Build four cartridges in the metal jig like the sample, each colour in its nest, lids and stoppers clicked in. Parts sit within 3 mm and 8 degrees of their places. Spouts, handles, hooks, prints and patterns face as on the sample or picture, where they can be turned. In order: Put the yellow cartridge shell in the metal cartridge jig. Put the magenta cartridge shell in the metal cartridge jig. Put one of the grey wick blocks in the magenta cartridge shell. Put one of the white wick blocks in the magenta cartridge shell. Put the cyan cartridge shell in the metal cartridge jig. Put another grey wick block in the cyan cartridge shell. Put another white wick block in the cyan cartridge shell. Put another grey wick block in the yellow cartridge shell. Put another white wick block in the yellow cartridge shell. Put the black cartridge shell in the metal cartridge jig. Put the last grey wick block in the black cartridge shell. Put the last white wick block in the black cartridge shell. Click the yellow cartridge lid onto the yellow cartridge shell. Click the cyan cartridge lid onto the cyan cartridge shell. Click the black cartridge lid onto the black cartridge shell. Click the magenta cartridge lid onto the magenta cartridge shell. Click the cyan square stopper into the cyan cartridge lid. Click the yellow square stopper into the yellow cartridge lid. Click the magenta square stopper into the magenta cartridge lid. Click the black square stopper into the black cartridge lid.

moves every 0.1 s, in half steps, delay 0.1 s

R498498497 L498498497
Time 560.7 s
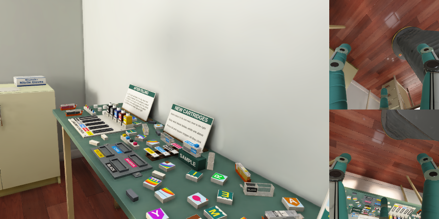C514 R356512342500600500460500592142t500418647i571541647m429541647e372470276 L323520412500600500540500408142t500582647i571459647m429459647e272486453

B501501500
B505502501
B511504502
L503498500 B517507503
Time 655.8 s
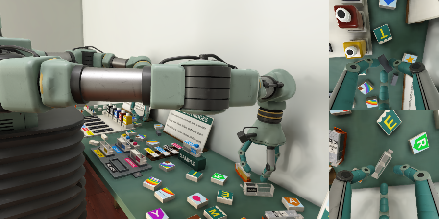C514 R571579400500600500504500600045t500470647i526515647m474515647e516514354 L478579515502599516550485586022t500519646i516490646m484490645e411517530

L444498382498524501500
L444500382498524501500
L443500380500526503500
L444500382500526503500
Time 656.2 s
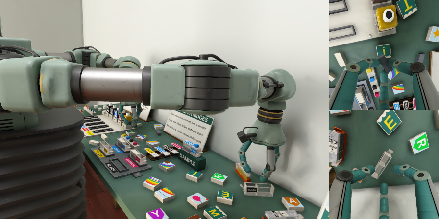C514 R571579400500600500504500600045t500470647i526515647m474515647e516514354 L467580491504599515564486576022t500519646i516490646m484490645e413517529

Re501502512 L444498382498526501500e543516470
L444498382498524501500
L444498385498524501500
L446498388501524502500
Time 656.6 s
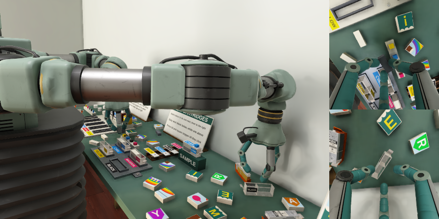C514 R571579400500600500504500600045t500470647i526515647m474515647e516514354 L458580469506599515575486565022t500519646i516490646m484490645e422519522

L451500397500522500500
L459500416498518501500
L469500438498514501500
L480498467
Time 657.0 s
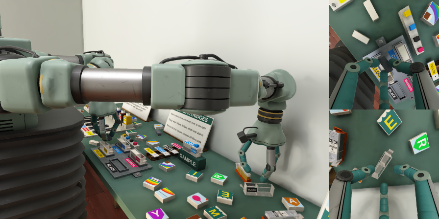C514 R571579400500600500504500600045t500470647i526515647m474515647e516514354 L451580454507599514582486556022t500519646i516490646m484490645e430520515

L489498486
hold
hold
hold
L498502501498500497500
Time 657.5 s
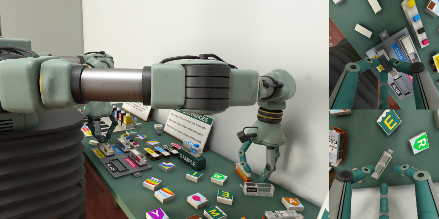C514 R571579400500600500504500600045t500470647i526515647m474515647e516514355 L449580451507599514583487554022t500519646i516490646m484490645e433521511

L500506503496500495500
L498512504
L498514501
L497510500
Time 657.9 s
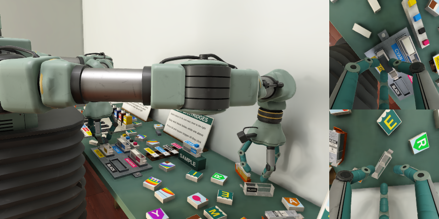C514 R571579400500600500504500600045t500470647i526515647m474515647e516514354 L449582451509599512583486554022t500519646i516490646m484490645e432522513

Lt500498499
Lt500500499i500501500m500501500
Lt500504500i504498500m496498501
Lt500506501i506497501m494497502
Lt500506501i506497501m494497501
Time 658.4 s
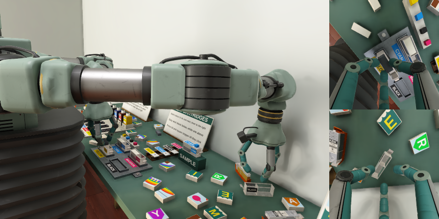C514 R571579400500600500504500600045t500470647i526515647m474515647e516514354 L449583451509599512583486554024t500521646i517490646m483490645e432523513

Lm494497501
Lt500501500m497498500
hold
hold
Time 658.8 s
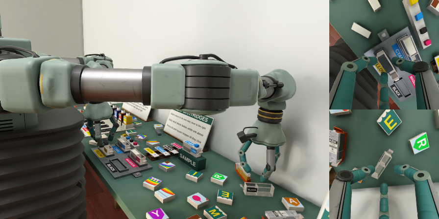C514 R571579400500600500504500600045t500470647i526515647m474515647e516514354 L449583451509599512583486554036t500526647i522487647m477486646e432523513

Lm501500500
L494496499
L494492499
L496486498
L497480500
L498478501
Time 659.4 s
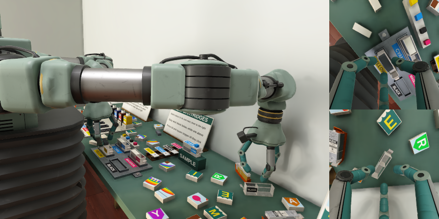C514 R571579400500600500504500600045t500470647i526515647m474515647e516514354 L449581451509599512583486554036t500526647i522487647m478487646e432523512

L498482501
hold
hold
hold
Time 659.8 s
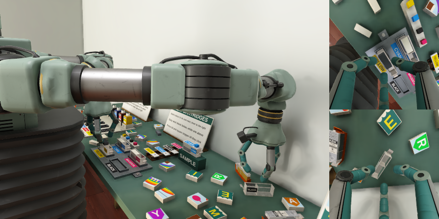C514 R571579400500600500504500600045t500470647i526515647m474515647e516514354 L449579451509599512583486554036t500526647i522487647m478487646e432521512

L498498501498500501500t500496500i496502500m503502500
L500498503495500504500t500495500m504503500
L500500503494500505500t500495500i495503500
L500500503492500503500t500495500i495503500m504503500
L500500503492502503500t500495500i495503500m504502500
